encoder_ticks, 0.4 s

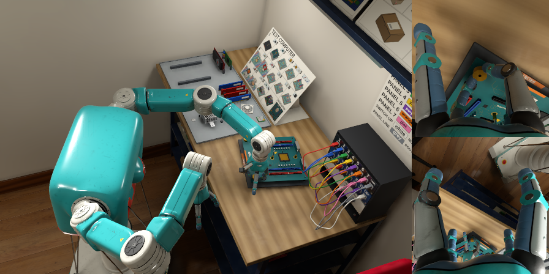R joints 123 66 -82 114 -55 92 149, 367 -177 241, 0 -1 -100, -24 97 -1, 126, tips 0 -73 123, 72 0 123, 0 72 123, -72 0 123. L joints 99 29 -86 54 -77 85 -140, 598 112 50, 0 0 -100, -100 7 0, 15, tips 0 13 123, 84 0 118, 0 -15 122, -78 0 121. Torso joints 316. Base. Camera 381 -867 1326, 0 68 -73, 100 5 5
3452,2804,1114,3341,1425,3097,3748,126,0,-73,123,72,0,123,0,72,123,-72,0,123,3178,2373,1071,2660,1170,3011,457,15,0,13,123,84,0,118,0,-15,122,-78,0,121,316,0,0,2048

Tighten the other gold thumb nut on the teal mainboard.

3452,2803,1114,3341,1425,3097,3748,126,0,-73,123,72,0,123,0,72,123,-72,0,123,3171,2371,1085,2656,1158,3026,188,23,0,18,123,85,0,118,0,-19,123,-78,0,121,316,0,0,2048
